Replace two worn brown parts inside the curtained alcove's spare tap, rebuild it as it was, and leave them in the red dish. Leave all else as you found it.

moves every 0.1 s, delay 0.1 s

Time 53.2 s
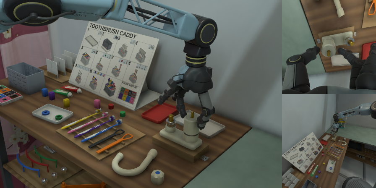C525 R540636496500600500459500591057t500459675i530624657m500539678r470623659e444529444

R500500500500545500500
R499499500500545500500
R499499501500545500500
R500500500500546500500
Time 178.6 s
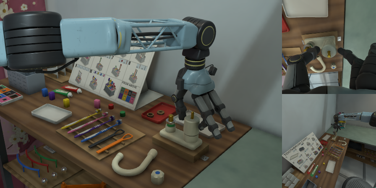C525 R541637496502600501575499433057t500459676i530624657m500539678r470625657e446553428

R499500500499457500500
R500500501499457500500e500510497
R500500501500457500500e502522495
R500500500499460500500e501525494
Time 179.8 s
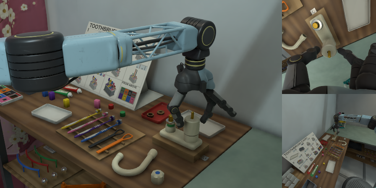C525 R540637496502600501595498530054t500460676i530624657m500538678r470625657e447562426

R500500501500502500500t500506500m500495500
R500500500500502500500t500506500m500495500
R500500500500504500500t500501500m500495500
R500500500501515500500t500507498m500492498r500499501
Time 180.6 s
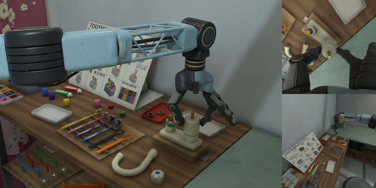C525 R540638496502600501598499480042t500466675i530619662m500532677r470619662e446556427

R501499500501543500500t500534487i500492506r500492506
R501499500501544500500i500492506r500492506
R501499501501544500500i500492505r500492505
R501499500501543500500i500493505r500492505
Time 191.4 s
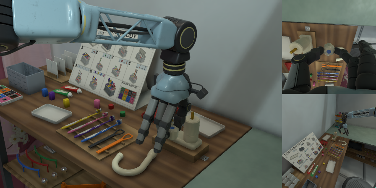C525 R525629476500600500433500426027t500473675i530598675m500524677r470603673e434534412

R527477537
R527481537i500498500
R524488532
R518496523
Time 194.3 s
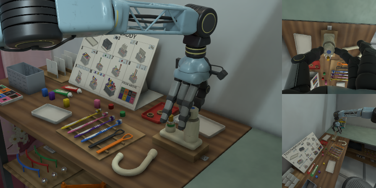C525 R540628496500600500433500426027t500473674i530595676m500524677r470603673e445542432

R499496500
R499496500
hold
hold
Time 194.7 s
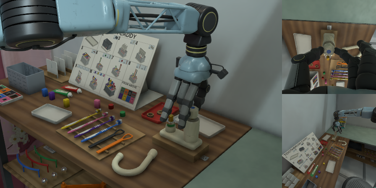C525 R540628496500600500433500426027t500473675i530595676m500524677r470603673e445541432

R500499500t500516494m500475490r500503498
R500500500t500500499m500499500r500501500
Rt500499500m500500501
Rm500500499
Rt500499500m500499499r500500501
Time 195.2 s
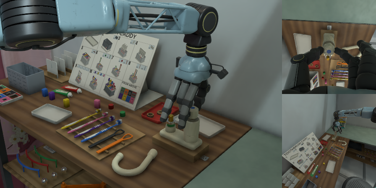C525 R540628496500600500433500426032t500471675i530595676m500526678r470603673e445541432

Ri500502499m500500499
Rt500495500i500505498m500505500r500504498
Rt500491501i500517491m500509500r500509494
Ri500520488r500515489
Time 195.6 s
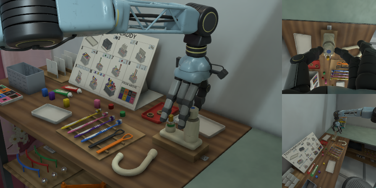C525 R540628496500600500433500426037t500468675i530599674m500529678r470605672e445541432

Rt500496500i500519488m500504500r500511492
R500499500t500502500i500515489m500498500r500513489
R500490500i500508493m500495499
R498479500500498500500t500513497i500501499m500480494r500502498e497493498
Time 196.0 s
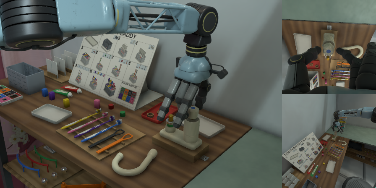C525 R540627496500600500433500426046t500463676i530622659m500533678r470620661e444541432

R490473497499489499500t500501500i500502498m500499500r500503497
R481476493498479498500t500507499i500499500m500492499r500501500
R472489490498471497500t500497501i500502498m500509503r500503498
R467504488498467496500t500497501
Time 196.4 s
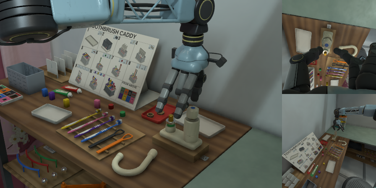C525 R535618495502600499449500414030t500470675i530622659m500524676r470624658e440534425

R467515488499465496500
R471517488499464496500
R474519490499464497500
R477521491500465497500e487513467
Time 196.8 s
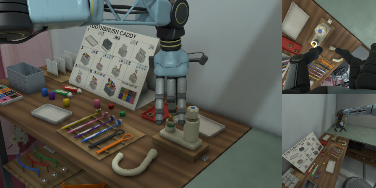C525 R522623490510600499498500400041t500467676i530625657m500531678r470624658e432533410

R479523492501465496500e487518466
R480524491502465496500e487521466
R480526492502465497500e487523468
R482529493503465497500e488529469
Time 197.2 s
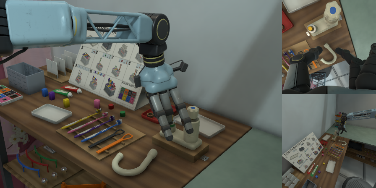C525 R513633487514599506547499412041t500467676i530625657m500531678r470624658e427541397

R484534493503465497500e490535472
R487536494503467497500
R492533496503473498500
R496525498502481499500
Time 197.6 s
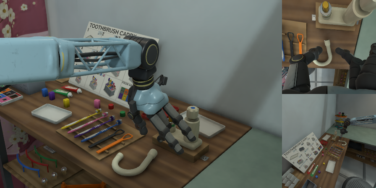C525 R507646485513598517583499444041t500467676i530625657m500531678r470624658e423555387

R498514499501490500500
R499505500
hold
hold
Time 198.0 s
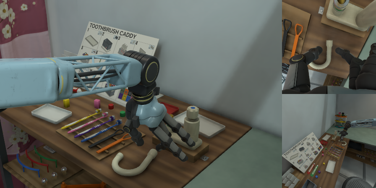C525 R507652484511597520589499455041t500467676i530625657m500531678r470624658e423558386

hold
R501508499
R501517498
R501521498501499499500
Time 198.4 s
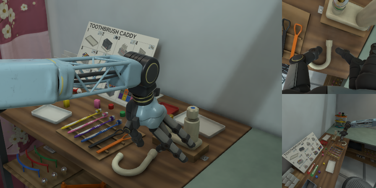C525 R507655484511597520589499455041t500467676i530625657m500531678r470624658e424560387

R500519498
R499516499500500500500
R500513500
hold
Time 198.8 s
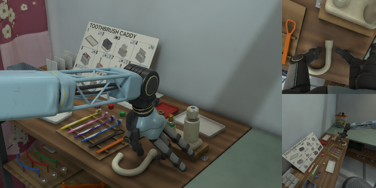C525 R507662484511597521589499455041t500467676i530625657m500531678r470624658e424564386

R500502500
R500500500
hold
Rt500501500m500499500
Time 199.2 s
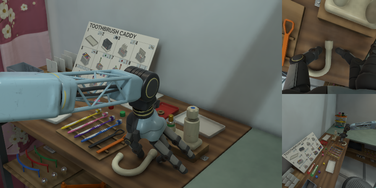C525 R507662483511597521589499455041t500467676i530625657m500531678r470624658e424564386

Rt500504500m500496500
hold
Rt500504500m500496500
Rt500504500m500496500
Rt500504500m500496500
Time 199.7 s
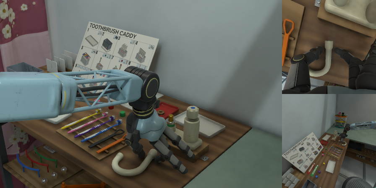C525 R507662483511597521589499455032t500471675i530625657m500526678r470624658e424564386

Rt500504500m500496500
Rt500504500m500496500
Rt500504500m500496500
Rt500504500m500496500
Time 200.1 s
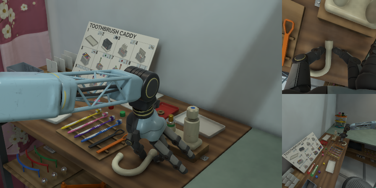C525 R507662483511597521589499455023t500475675i530625657m500521678r470624658e424564386

Rt500504500m500496500
Rt500504500m500496500
Rt500504500m500496500
Rt500504498i500499501m500492497r500500499
Rt500516493i500494505m500474488r500498502
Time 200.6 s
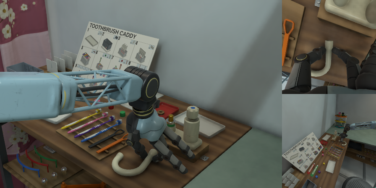C525 R507662483511597521589499455016t500479676i530625657m500518678r470624658e424564386

Rt500527487i500493506m500459476r500494505
Rt500530485i500492506m500456473r500493506
Rt500526488i500492506m500462479r500491507
Rt500521491i500492506m500468484r500492506
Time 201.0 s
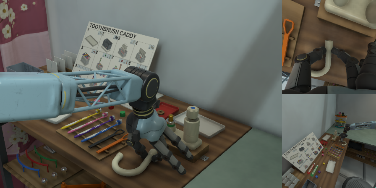C525 R507662483511597520589499455012t500480675i530617663m500516677r470616664e424564386

Ri500492505r500494504
Ri500492505
R499499500i500492505m500468483r500498502
R499491501i500492505r500496503
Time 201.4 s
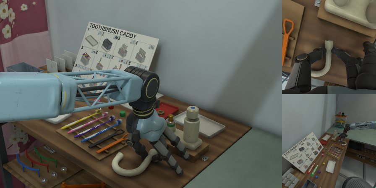C525 R507662483511597520589499455012t500480675i530607669m500516677r470609670e424564386

R496482503498498501500i500492504r500497502e501490503
R487473509494494503500i500492504r500499500e505479510
R477468517489490504500t500518493i500493503m500472487e511469521
R471463524485488505500t500515494i500494503m500477489r500503498
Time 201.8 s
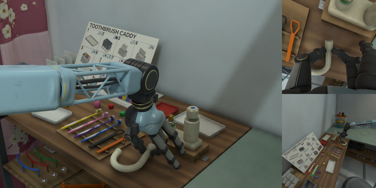C525 R503654486508598516592499460012t500480675i530598675m500516677r470603673e426556390

R469460527482486506500t500518492i500497501m500472486
R471459528480484506500t500521490m500468483
R473459527479483505500t500524489i500501500m500464480r500505497
R477460527479484504500t500527487m500460476
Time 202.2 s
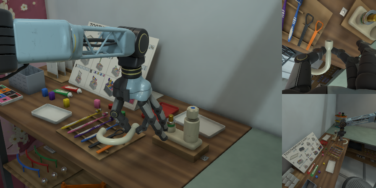C525 R491639496500600492598498480012t500480675i530593676m500516677r470604673e433538408

R481461526478484503500t500530485m500456473
R486461525478483501500e511468560
R490461524478483500500e508472559
R495462523479484499500
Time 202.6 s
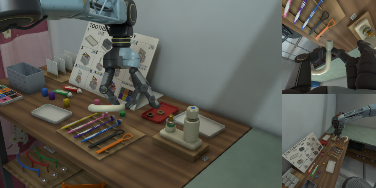C525 R485623505503593464600498504012t500481675i530595676m500516677r470608671e438524431

R501464523479484497500e499467562
R509466521479483496500e491460567
R517468519479483495500e485459568
R527475516479484493500e487472562
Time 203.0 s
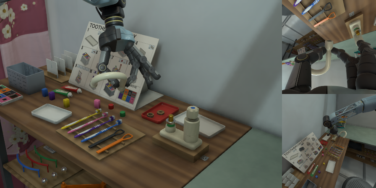C525 R487608513518579441596499527012t500481675i530595676m500516677r470608671e435509457

R535484513480484491500e490483556
R541499509481483490500e498498546
R543511506482483490500
R541529502483483489500
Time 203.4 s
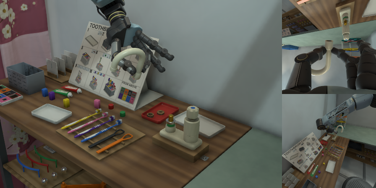C525 R502603518540557428587499549012t500481675i530595676m500516677r470608671e434507476

R536541500483483488500
R525550499485483487500e517537524
R516552499487484488500e516539521
R508546498491488490500e513534516
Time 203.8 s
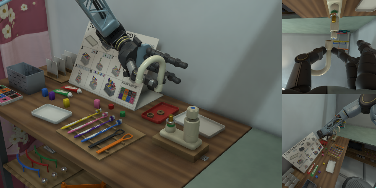C525 R515619518563532430575499567012t500481675i530595676m500516677r470608670e441521486

R503534499494491493500e509526513
R500518499497495496500
hold
R500501499
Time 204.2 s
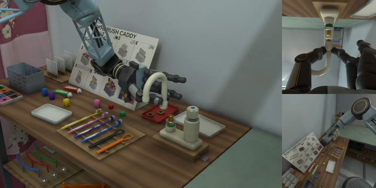C525 R517630517572521434567499574012t500481675i530595676m500516677r470608670e443528490

hold
R501501499
R505501495499499500500
R510501490499499499500
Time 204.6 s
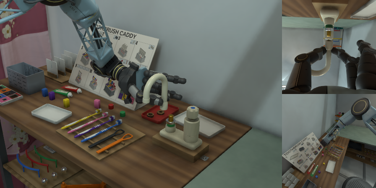C525 R518630516573521435567499574012t500481675i530595676m500516677r470608670e443528489

R513501487498498498500
R513502487
R509506491499499499500
R505509495500499499500
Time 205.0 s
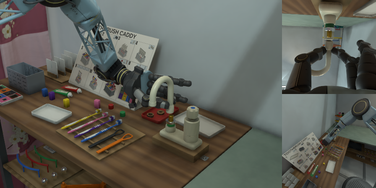C525 R523631512574518436566499575012t500481675i530595676m500516677r470608670e444529488

R502510498
R501508499
R500509500e504509500
R500510501t500527486i500499500m500459475e504510500
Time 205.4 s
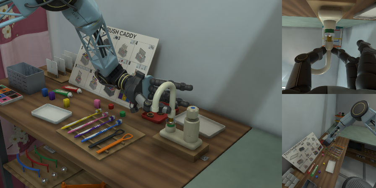C525 R523635511575518436565499576012t500481675i530595676m500516677r470608670e445532488

Rt500522490i500496501m500465481r500498501
R500502500t500517493i500494502m500473487r500496502
Rt500514494i500496501m500477489r500498501
Rt500518493i500501500m500472487r500497501
